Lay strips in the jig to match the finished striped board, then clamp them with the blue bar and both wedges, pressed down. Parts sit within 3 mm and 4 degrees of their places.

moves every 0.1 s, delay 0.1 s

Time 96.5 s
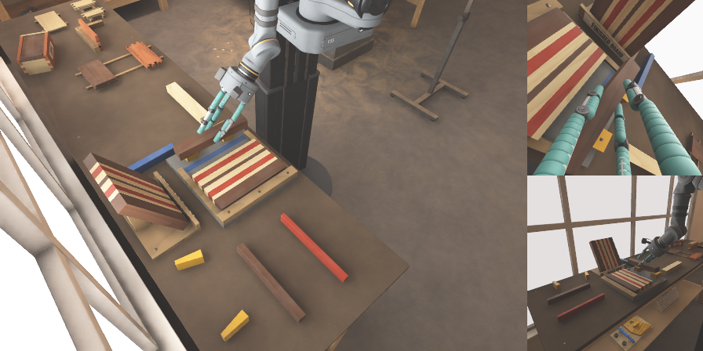C551 R461688441447572456443431455047e510578476

R501514499
R500508500
hold
R500501500
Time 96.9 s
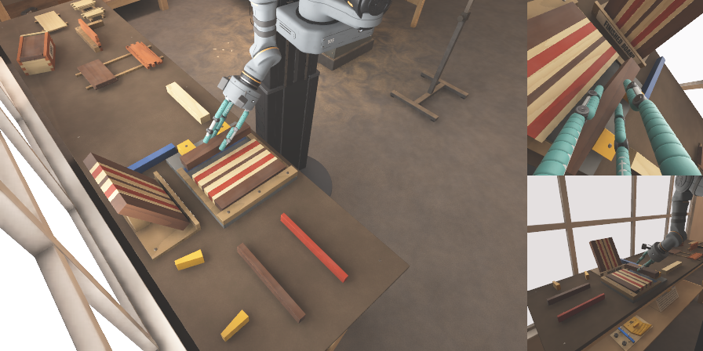C551 R462694440448573455444431453047e508581475

hold
hold
hold
R501506501500499500500
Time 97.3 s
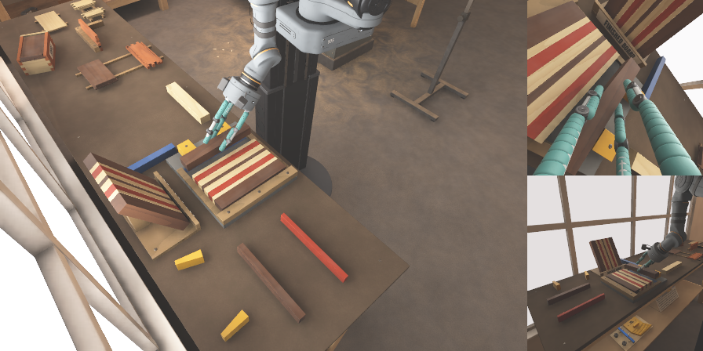C551 R462694440448573455444431453047e508582475

R501512501
R500512501
R500508500
R499505499
